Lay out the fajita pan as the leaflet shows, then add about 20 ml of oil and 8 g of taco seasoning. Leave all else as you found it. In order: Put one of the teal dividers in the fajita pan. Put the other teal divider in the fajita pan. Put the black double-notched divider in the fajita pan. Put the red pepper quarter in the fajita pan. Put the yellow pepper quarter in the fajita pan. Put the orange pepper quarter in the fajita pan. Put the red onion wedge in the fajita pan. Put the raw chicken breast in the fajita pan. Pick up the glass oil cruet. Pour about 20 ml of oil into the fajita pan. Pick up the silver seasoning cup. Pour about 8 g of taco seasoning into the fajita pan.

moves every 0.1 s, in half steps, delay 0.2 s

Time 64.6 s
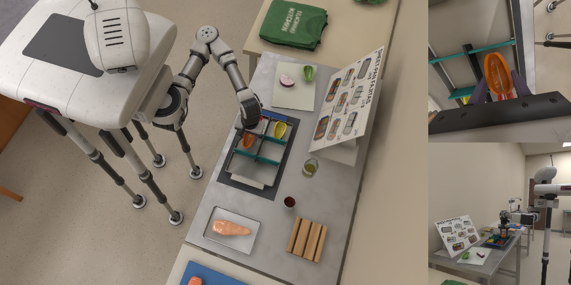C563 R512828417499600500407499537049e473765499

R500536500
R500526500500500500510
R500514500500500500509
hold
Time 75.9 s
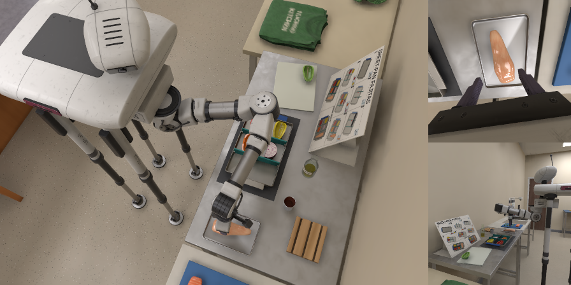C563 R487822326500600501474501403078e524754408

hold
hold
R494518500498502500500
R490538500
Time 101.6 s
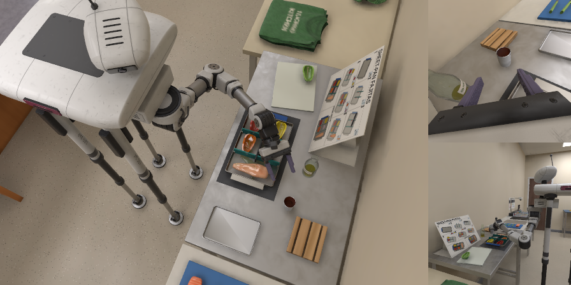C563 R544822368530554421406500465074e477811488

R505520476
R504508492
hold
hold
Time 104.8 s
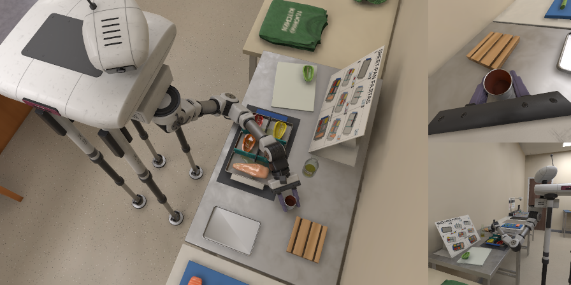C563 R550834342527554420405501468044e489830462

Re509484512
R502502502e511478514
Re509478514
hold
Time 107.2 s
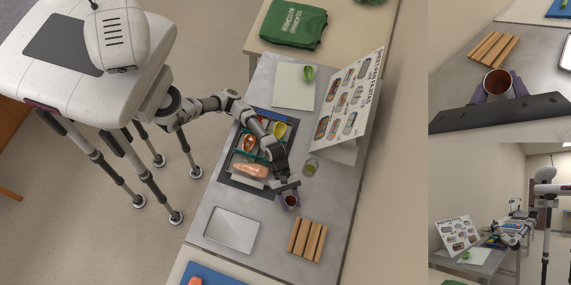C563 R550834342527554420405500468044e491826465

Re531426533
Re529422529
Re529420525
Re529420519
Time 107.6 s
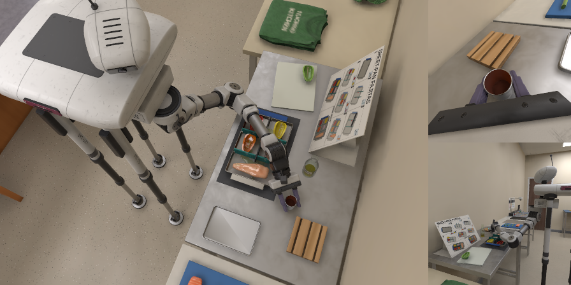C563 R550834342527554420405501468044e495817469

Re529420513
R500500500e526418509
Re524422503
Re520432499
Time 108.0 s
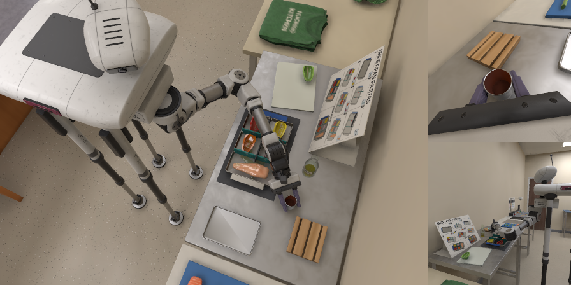C563 R550834342527554420405501468044e501801473

hold
hold
hold
hold
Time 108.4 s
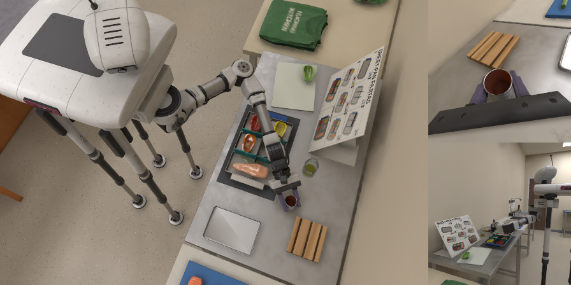C563 R550834342527554420405501469044e504788473

hold
hold
hold
hold
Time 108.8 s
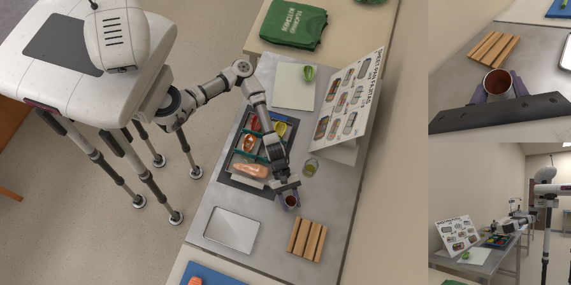C563 R550834342527554420405501469044e504788473

hold
hold
hold
R498470502500500502500
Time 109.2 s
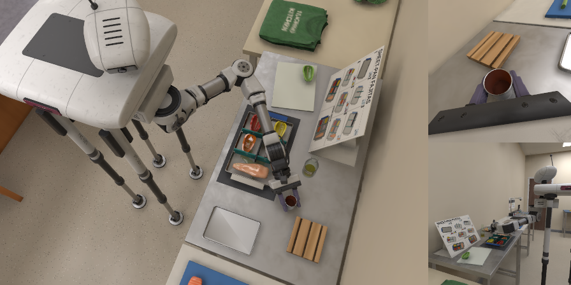C563 R550834342527554420405501469044e504788473

R496438502496500506500e502452508
R492404508487500517500
R485390517475500529500
R472388537470498539500e450512552
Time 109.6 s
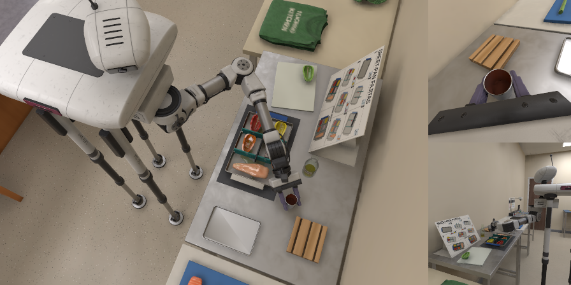C563 R550829342526554420405499468044e505784474

R456398556466500546500
R441424577464500548500
R434450591464500550500
R430472601466500552500
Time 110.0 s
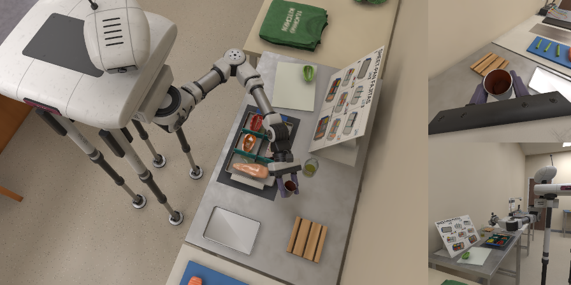C563 R545807349515543411410469470044e496783483

R428484605468502553500
R428490605470502555500
R428492603472500555500
R432496603476500551500
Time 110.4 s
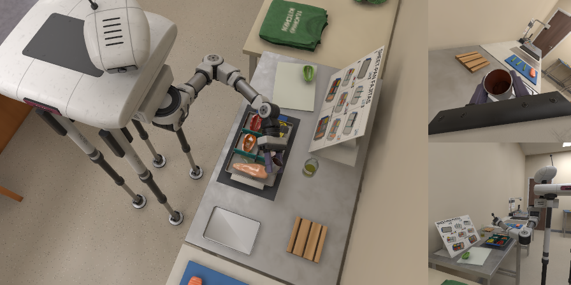C563 R531799369504523403428433481044e471803494

R436504597480502543500
R451516574487502529500
R468526547495502514500
R485522523498502506500
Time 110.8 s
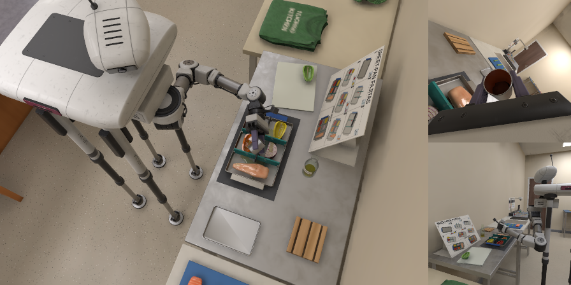C563 R517798390499506400456411495044e444813497

hold
hold
hold
hold
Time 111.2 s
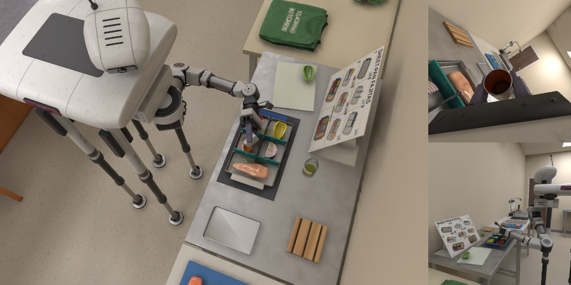C563 R513802397498503400462408498044e435816496

hold
hold
hold
hold
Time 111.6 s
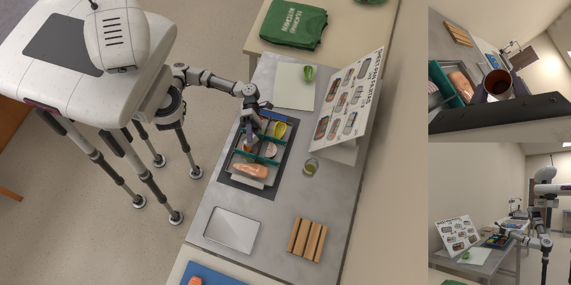C563 R513802397498504400462408498044e435815496

hold
hold
hold
hold
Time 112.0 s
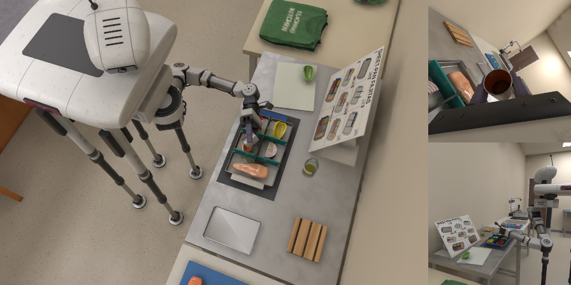C563 R513802397498504400462408498044e435815496

hold
hold
hold
hold
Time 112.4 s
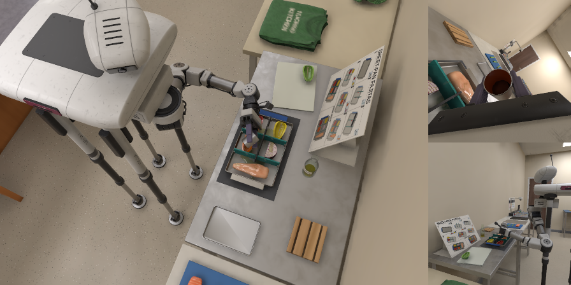C563 R513802397498504400462408498044e435815496

hold
hold
R500502500501500520500
R500502500502498542500
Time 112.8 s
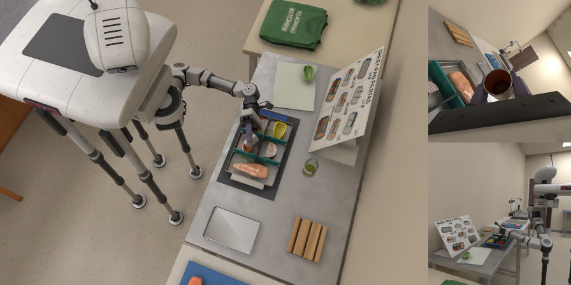C563 R513802397498504400462408498044e435815496

R500502498503498558500
R498502496501498566500
R498500494501498566500
R496500490501496560500
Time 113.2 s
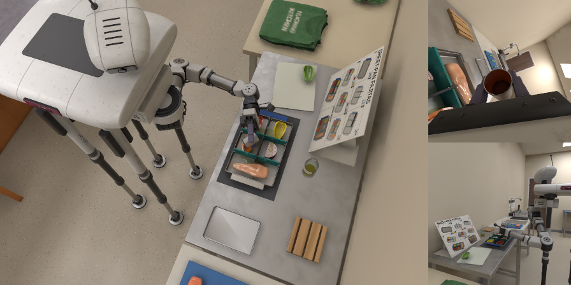C563 R513802397498504400485401496044e436810499

R493500486502498552500
R493500484502498544500
R493500480500498540500
R491500478500498538500
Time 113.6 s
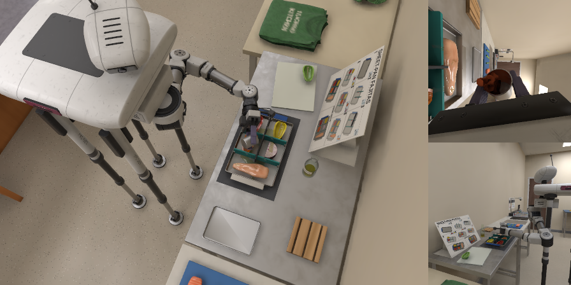C563 R512802395498504400528404496044e438800503

R491500476500498536500
R491500474502498536500
R489500472502500538500
R489500472502500540500
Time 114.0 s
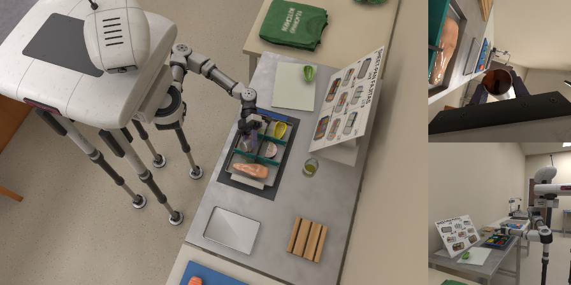C563 R511802390498504400554416496044e440794505

R491500472500498540500
R491500472500498542500
R491500474502498546500
R489500476502498548500
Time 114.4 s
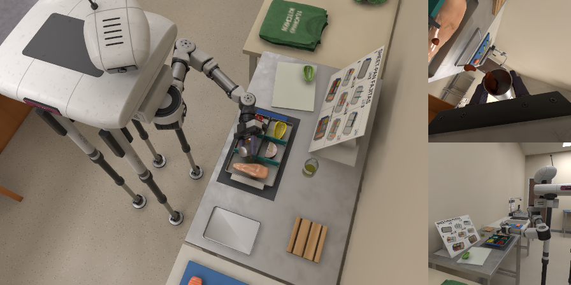C563 R509802385498504400575434496044e445788505

R491500478500498546500
R493500480500498542500
R493500484501498532500
R493500486501500520500
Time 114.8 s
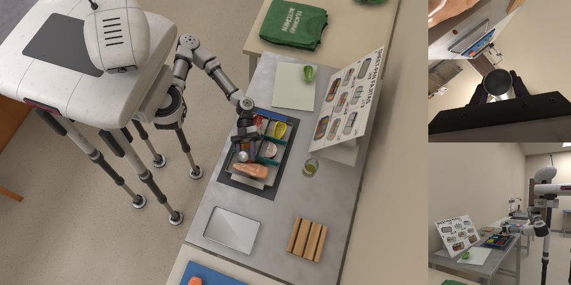C563 R507802380498504400592462497044e450781506

R495500488500500510500
R498500490500500500500
R498500492499500474500
R496500494498502446500
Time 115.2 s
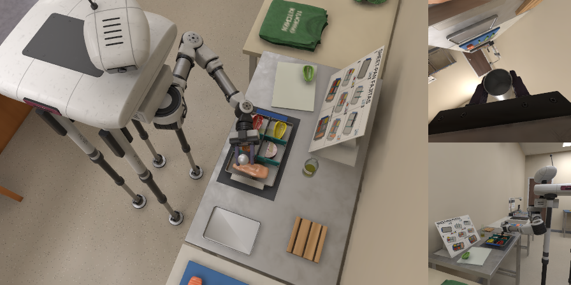C563 R505802376498504400597478497044e453779505

R496500494499504428500
R498500496499504426500
R500498498500502450500
hold
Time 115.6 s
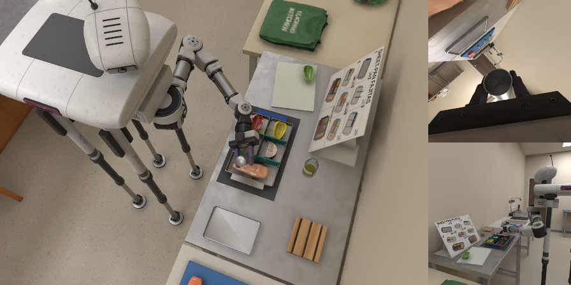C563 R505802375498504400586449496044e452785505

hold
hold
hold
hold
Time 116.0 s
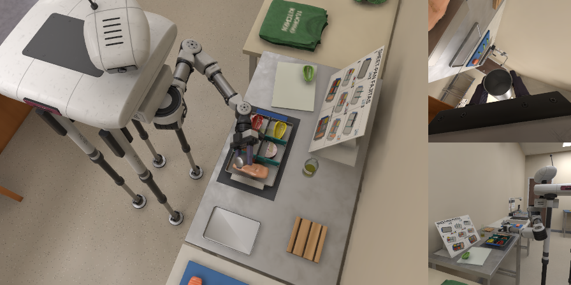C563 R505802375498504400572431495044e450789504

hold
hold
hold
hold
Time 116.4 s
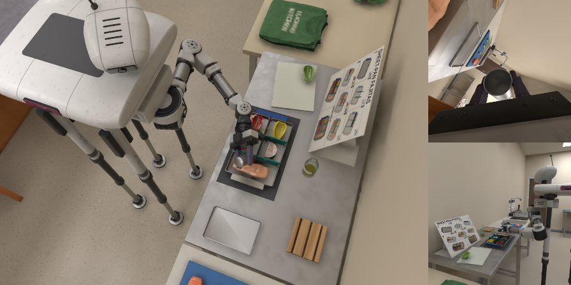C563 R505802375498504400572431495044e450789504

hold
hold
R517486485500502490500
R535476468501506476500
